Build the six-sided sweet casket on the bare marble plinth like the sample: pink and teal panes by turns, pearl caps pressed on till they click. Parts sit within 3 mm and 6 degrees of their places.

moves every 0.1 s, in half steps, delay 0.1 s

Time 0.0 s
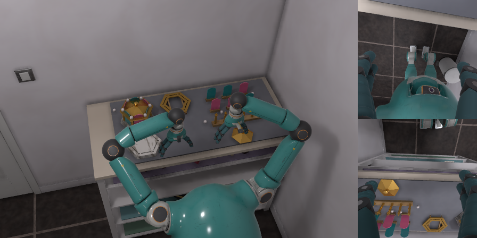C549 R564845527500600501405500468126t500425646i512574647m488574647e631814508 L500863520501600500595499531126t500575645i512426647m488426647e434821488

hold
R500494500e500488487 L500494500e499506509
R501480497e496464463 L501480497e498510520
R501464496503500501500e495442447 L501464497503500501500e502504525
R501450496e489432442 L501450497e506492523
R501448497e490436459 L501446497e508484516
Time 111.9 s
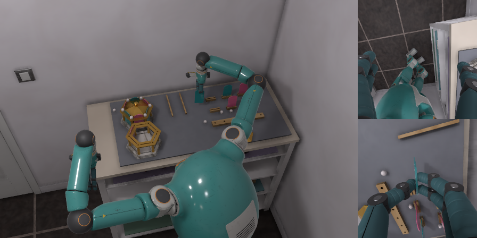C549 R531875630500600504497496600000t500491645i512506647m488506647e598827595 L412846476500600499500501600126t500575645i512426647m488426647e414817408

R422478431500522500500
R422478431500522500500
R423480433498522501500
R422480431498522501500e430488511
R423478433500522500500e422486507
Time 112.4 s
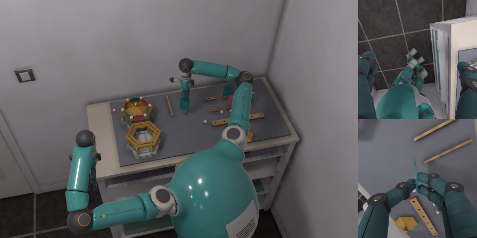C549 R510869611501600505518495598000t500491645i512506647m488506647e582827599 L412846476500600499500501600126t500575645i512426647m488426647e414817408

R422478431500522500500e418482502
R422480431500522500500
R423478433500522500500
R423480433500520500500
R423478433500520500500
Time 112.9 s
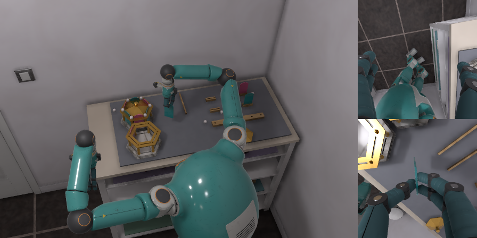C549 R488863592503600505538495592000t500491645i512506647m488506647e559822599 L412846476500600499500501600126t500575645i512426647m488426647e414817407

R422480431500522500500e416472471
R422482431500522500500e421458461
R422484431501522502500
R422488431501522502500
R420488432500522500500
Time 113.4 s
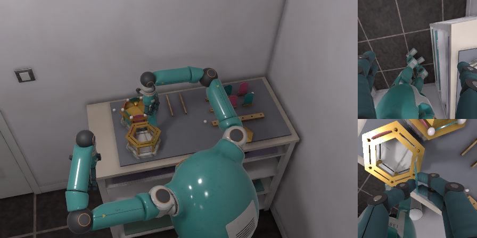C549 R467858573504600505556494583000t500491645i512506647m488506647e536815591 L412847476500600499500501600126t500575645i512426647m488426647e414817408

R423490433500522500500
R426492436500520500500
R440498447501518502500
R455506460501514502500
R474520479
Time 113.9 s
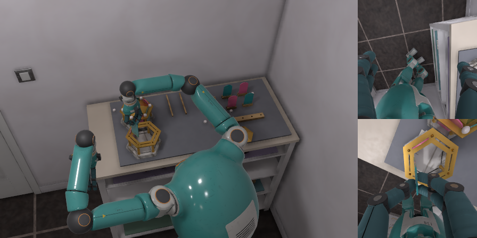C549 R447856555505600504571494570000t500491645i512506647m488506647e515813575 L412846476500600499500501600126t500575645i512426647m488426647e414817408

R491530492
R499524498
R500508500
hold
hold
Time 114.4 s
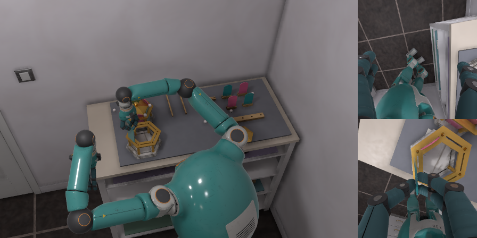C549 R444861552504600504573494568000t500491645i512506647m488506647e511816573 L413846476500600499500501600126t500575645i512426647m488426647e414817408

R510506505502500499500
R518512509503502501500
R513514508
R504514505
R500520500
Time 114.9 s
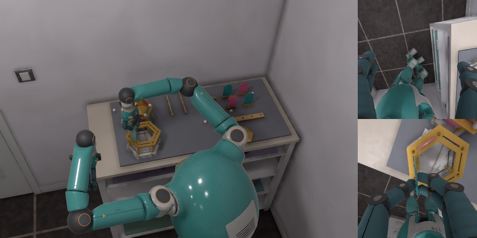C549 R446863554503600505574494567000t500491645i512506647m488506647e514816576 L413846476500600499500501600126t500575645i512426647m488426647e414817408

R499522498
R500514500
hold
hold
R500526500
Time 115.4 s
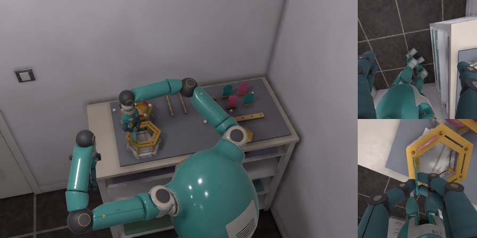C549 R446867554504600505574494568000t500491645i512506647m488506647e514818577 L413846476500600499500501600126t500575645i512426647m488426647e414817408

R500550500
R500560500e499522509
R497556499
R499548498
R500536500
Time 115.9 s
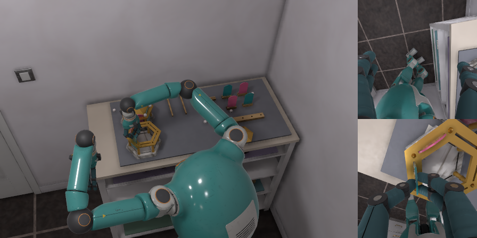C549 R446880553504600505574494567000t500491645i512506647m488506647e513823579 L412846476500600499500501600126t500575645i512426647m488426647e414817408

R500526500
R500518500
R500510500
hold
hold
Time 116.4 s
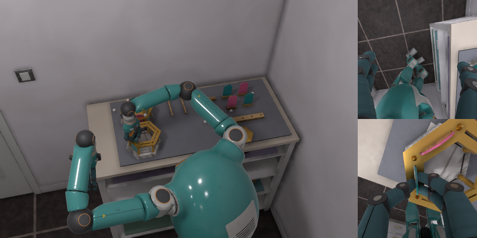C549 R446885554504600505574494567000t500491645i512506647m488506647e513826580 L412846476500600499500501600126t500575645i512426647m488426647e414817408

hold
R500500500t500506498i500495498m500495498
R500502500t500501500i500499500m500499500
Rt500499500i500502500m500502500
Rt500497500i500503500m500503500
Rt500496500i500504500m500504500
Rt500492500i500509500m500509500
Rt500491500i500509500m500509500
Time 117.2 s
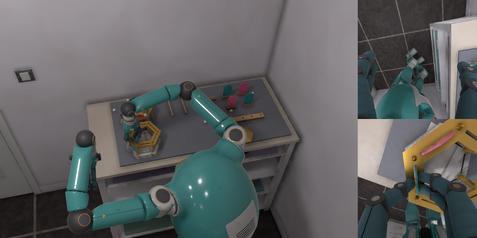C549 R446885554504600505574494567005t500487645i512510647m488510647e513826580 L412846476500600499500501600126t500575645i512426647m488426647e414817408

Rt500491500
Rt500493500
Rt500499500
Rt500502500
Rt500503500
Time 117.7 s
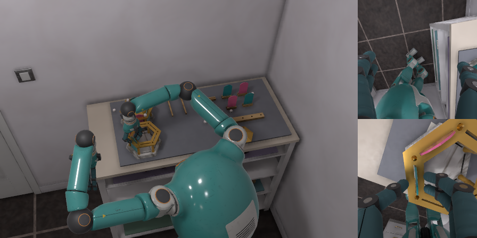C549 R446885554504600505574494567023t500478645i512518647m488518647e513826580 L412846476500600499500501600126t500575645i512426647m488426647e414817408

hold
hold
R500476500t500497500i500504500m500504500
R503454501
R513454506500504500500
R527470516500510500500
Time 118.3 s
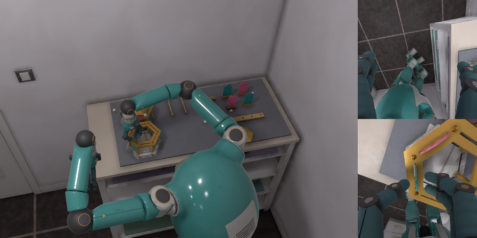C549 R446880554503600505573494568025t500478645i512520647m488521647e513824579 L412846476500600499500501600126t500575645i512426647m488426647e414817408

R546482529500520500500
R564490540500530500500
R577498546498536501500
R582500548498538501500
R584502548499536498500
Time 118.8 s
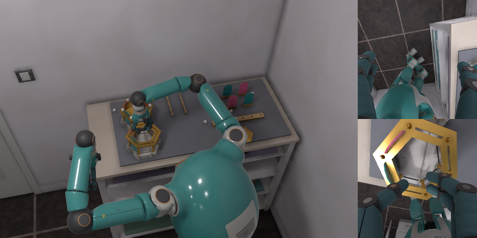C549 R460876562503600504586495550028t500477645i512522647m488522647e527821588 L412846476500600500500500600126t500575645i512426647m488426647e414817408

R584502548499536498500e584490531
R584504550500538500500
R582502550500536500500
R582504550500536500500
R582502548500536500500
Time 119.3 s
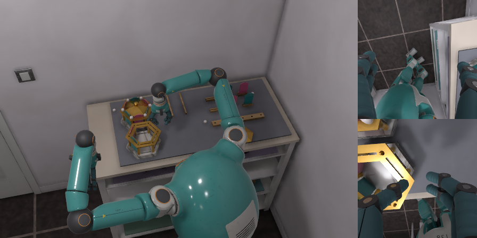C549 R483877576504600502598496517028t500477645i512522647m488522647e552819597 L413846476500600500500500600126t500575645i512426647m488426647e414817407

R584502550500536500500
R584502550500538500500
R582502550500538500500e590500491
R582502548500536500500e588500485
R582502548500536500500e586500479
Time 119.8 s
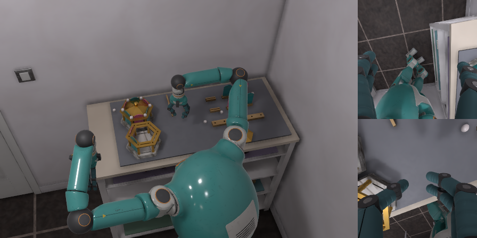C549 R506877590503600501598497482028t500477645i512522647m488522647e578820598 L413846476500600500500500600126t500575645i512426647m488426647e414817407

R582502550500536500500
R582502550500536500500
R584502550500536500500
R584502550500536500500
R584502550500538500500
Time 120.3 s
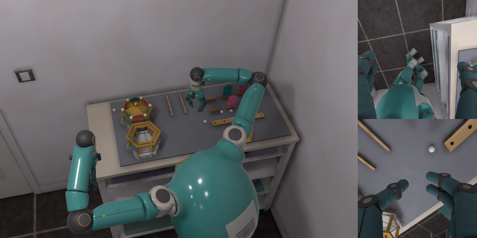C549 R529878603502600500586498450028t500477645i512522647m488522647e601822591 L413846476500600500500500600126t500575645i512426647m488426647e414817407

R582502548500538500500
R582502550502536499500
R582502550502536499500
R582502548502536499500
R582502550502536499500
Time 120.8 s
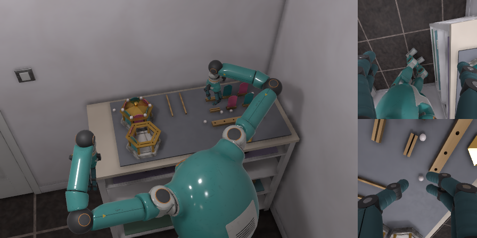C549 R552879617501600499563498423028t500477645i512522647m488522647e617823582 L412846476500600500500500600126t500575645i512426647m488426647e414817407

R582502550502536499500
R582504548502536499500
R579504547503536501500e520506483
R566504539503530501500
R550502530502522499500
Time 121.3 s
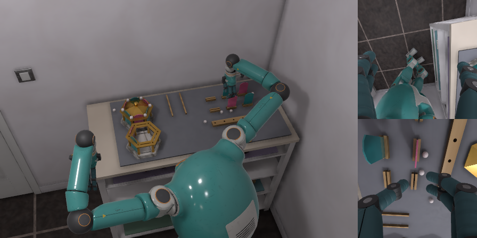C549 R574879630500600500533500406028t500477645i512522647m488522647e624824575 L412846476500600500500500600126t500575645i512426647m488426647e414817407

R529502516499512498500
R508500506
hold
hold
R498512494498500501500t500504500i500495500m500495500
